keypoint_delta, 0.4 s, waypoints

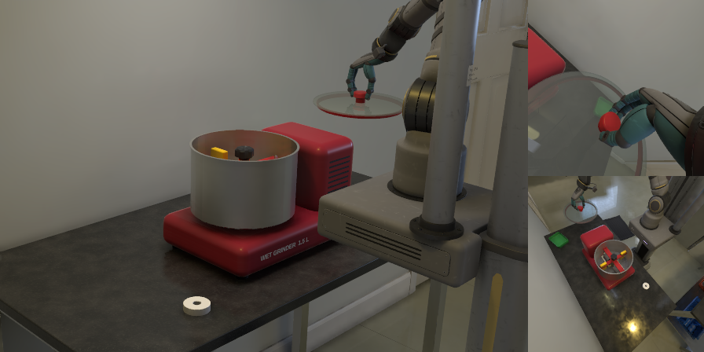R 256 435 1897, 0 100 0, -68 -1 74, 28, tips 13 16 104, 20 57 105, 5 57 105. Base. Camera 731, 1 33 94, 100 -4 0

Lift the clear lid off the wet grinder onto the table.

R563651518492499514509500489t502520495i498489497m500492497 B500500500
